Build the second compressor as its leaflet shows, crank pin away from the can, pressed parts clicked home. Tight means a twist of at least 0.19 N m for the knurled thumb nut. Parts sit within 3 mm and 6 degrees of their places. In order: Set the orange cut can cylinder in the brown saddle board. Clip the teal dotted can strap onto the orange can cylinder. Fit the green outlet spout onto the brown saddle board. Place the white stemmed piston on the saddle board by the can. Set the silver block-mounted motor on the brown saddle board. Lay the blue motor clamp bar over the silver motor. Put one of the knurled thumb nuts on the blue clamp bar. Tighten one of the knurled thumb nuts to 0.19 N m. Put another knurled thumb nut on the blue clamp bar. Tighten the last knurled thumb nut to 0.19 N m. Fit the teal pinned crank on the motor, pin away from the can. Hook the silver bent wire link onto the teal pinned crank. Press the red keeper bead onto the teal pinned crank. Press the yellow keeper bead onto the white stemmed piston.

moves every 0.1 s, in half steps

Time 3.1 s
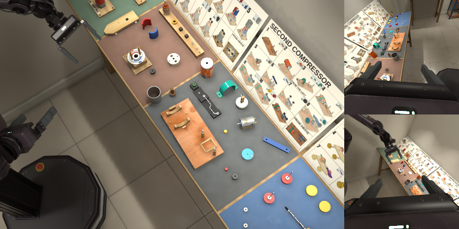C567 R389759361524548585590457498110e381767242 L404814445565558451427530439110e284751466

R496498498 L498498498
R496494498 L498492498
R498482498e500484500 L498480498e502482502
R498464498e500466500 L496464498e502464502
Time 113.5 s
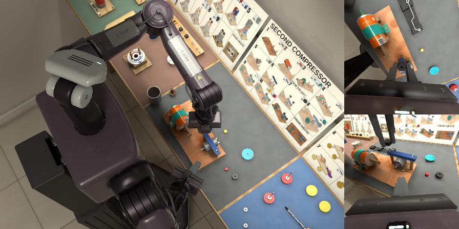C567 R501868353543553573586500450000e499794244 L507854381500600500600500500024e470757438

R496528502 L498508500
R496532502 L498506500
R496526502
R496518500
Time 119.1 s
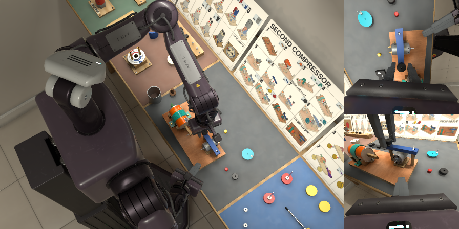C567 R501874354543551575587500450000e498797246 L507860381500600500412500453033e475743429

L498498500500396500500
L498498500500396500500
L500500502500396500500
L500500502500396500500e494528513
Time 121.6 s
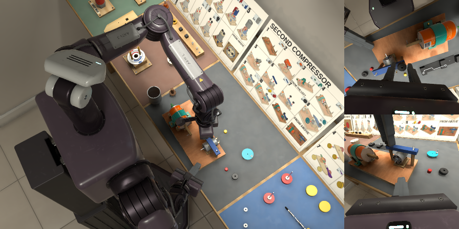C567 R501874354543551575587500450000e498797246 L507859380500600500491500600033e470763437

L498500502500500500468
hold
hold
hold
hold
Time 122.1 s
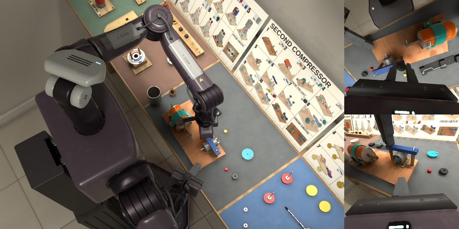C567 R501874354543551575587500450000e498797246 L507859381500600500491500600024e470763437

hold
L498498500500524500500
L498498500500568500500
L498500500500596500500e509470493
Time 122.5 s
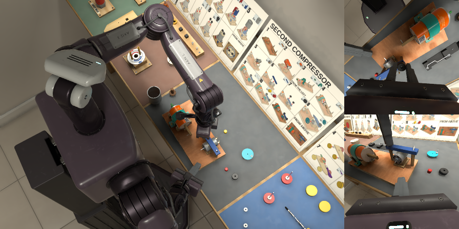C567 R501874354543551575587500450000e498797246 L507859381500600500525500597024e470762437

L498500500500604500500
L498500500500604500500
L498500500500604500500e512468487
L498500500500604500500
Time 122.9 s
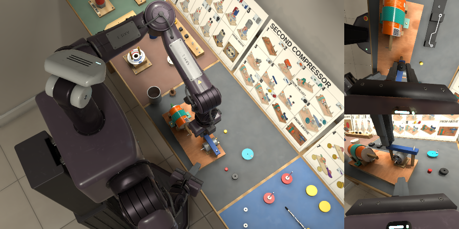C567 R501874354543551575587500450000e498798246 L507859381500600500582500557024e472754435

L498500500500606500500
L498500500500606500500
L498500500500604500500e511462479
L498500500500604500500
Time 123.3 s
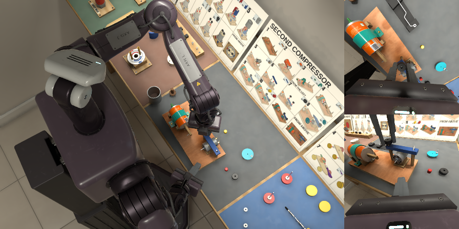C567 R501874354543551574587500450000e498797246 L507859381500600500596500470024e474747432

L498500500500606500500
L498500500500604500500
L498500500500604500500e507466475
L498500500500604500500
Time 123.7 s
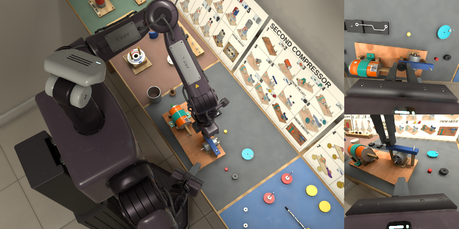C567 R501874354543551575587500450000e498797246 L507859381500600500544500410024e476740427

L498500500502606500500
L498500500502606500500e504484482
L498500500500604500500e500500500
L498500500500604500500e500504504
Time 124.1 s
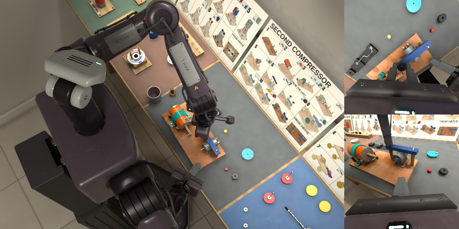C567 R501874354543551575587500450000e498798246 L507859381500600500466500406024e476736423

L498500500500604500500e502502496
L498500500500604500500e500498500
L498500500500606500500e500502500
L498500500500606500500e500498498
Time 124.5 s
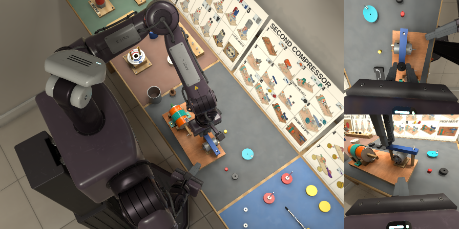C567 R501874354543551575587500450000e498798246 L507859381500600500413500451024e477736423

L498500500500604500500e500498500
L498500500500604500500e500500502
L498500500500604500500e503500494
L498500500500606500500
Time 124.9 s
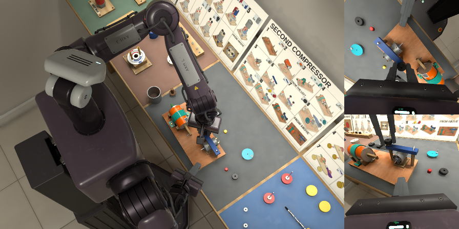C567 R501874354543551574587500450000e498797246 L507859381500600500408500539024e477735423

L498500500500606500500
L498500500500580500500
L498500500500536500500
L498500500500508500500
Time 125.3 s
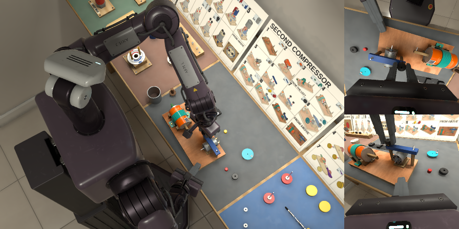C567 R501874354543551575587500450000e498797246 L507859381500600500435500576024e477731418

hold
L498500500500500500500
L498500500500500500510
L498500500500500500508
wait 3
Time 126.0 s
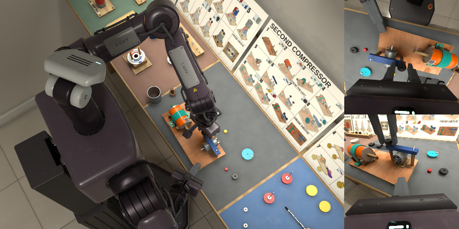C567 R501874354543551575587500450000e498797246 L507859380500600500436500577033e477731418

hold
L498500502500476500500
L498500502500432500500
L500498502500404500500
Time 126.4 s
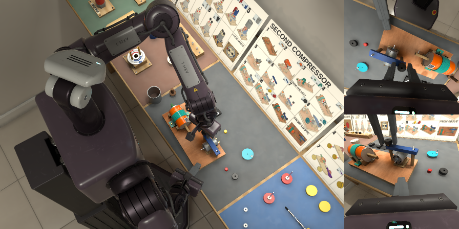C567 R501874354543551575587500450000e498797246 L507859380500600500419500559032e477733420

L500498502500396500500
L498500502500396500500
L498500502500396498500
L498500500500396498500
